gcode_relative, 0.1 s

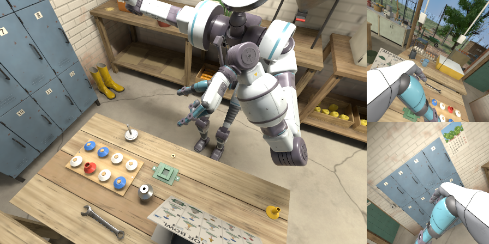R 544 -638 642, 89 -21 -40, -23 -97 -1, 75, tips 22 -9 153, 21 119 155, 8 54 93. L 641 60 449, 42 -69 -58, -79 -59 13, 74, tips 22 9 153, 22 -117 155, 9 -55 93. Base. Camera 975 289 899, -51 -34 -79, -57 82 2

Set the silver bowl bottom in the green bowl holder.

T1 G91 G1 X1.3 Y5.0 Z-20.4 A0.0 B2.4 C0.6 S70.9
T2 G91 G1 X0.7 Y4.4 Z-19.3 A0.7 B0.2 C-1.5 S60.4
T2 M100 (thumb) 0.1 -3.8 0.2
T2 M100 (index) 0.0 3.4 0.0
